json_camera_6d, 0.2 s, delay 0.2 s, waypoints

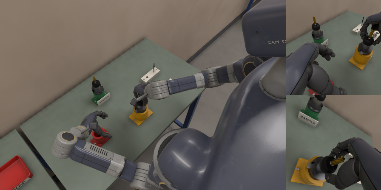R -7 28 979, 1 57 82, -53 -69 49, 30, tips 14 23 124, 23 72 125, 5 65 124, -10 43 56, -22 42 51. L -159 133 859, 56 33 76, 28 79 -55, 81, tips 15 1 124, 23 -95 126, 6 -94 126, -10 -41 66, -22 -39 59. Base. Camera 962, -1 -57 -82
{"right": {"position": [-0.007, 0.028, 0.979], "rotation": [-0.846, 0.443, -0.297, -0.533, -0.688, 0.492], "gripper": 0.030, "thumb": [0.014, 0.023, 0.124], "index": [0.023, 0.072, 0.125], "middle": [0.005, 0.065, 0.124], "ring": [-0.010, 0.043, 0.056], "little": [-0.022, 0.042, 0.051]}, "left": {"position": [-0.159, 0.133, 0.859], "rotation": [0.784, -0.515, -0.347, 0.278, 0.790, -0.546], "gripper": 0.081, "thumb": [0.015, 0.001, 0.124], "index": [0.023, -0.095, 0.126], "middle": [0.006, -0.094, 0.126], "ring": [-0.010, -0.041, 0.066], "little": [-0.022, -0.039, 0.059]}, "base": [0.000, 0.000, 0.000]}

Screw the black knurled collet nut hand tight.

{"right": {"position": [-0.011, 0.031, 0.977], "rotation": [-0.806, 0.491, -0.330, -0.592, -0.657, 0.467], "gripper": 0.037, "thumb": [0.013, 0.020, 0.124], "index": [0.023, 0.075, 0.126], "middle": [0.006, 0.069, 0.124], "ring": [-0.010, 0.043, 0.056], "little": [-0.022, 0.042, 0.051]}, "left": {"position": [-0.161, 0.134, 0.860], "rotation": [0.784, -0.517, -0.345, 0.280, 0.789, -0.546], "gripper": 0.081, "thumb": [0.015, 0.001, 0.124], "index": [0.023, -0.095, 0.125], "middle": [0.006, -0.094, 0.126], "ring": [-0.010, -0.041, 0.066], "little": [-0.022, -0.039, 0.059]}, "base": [0.000, 0.000, 0.000]}
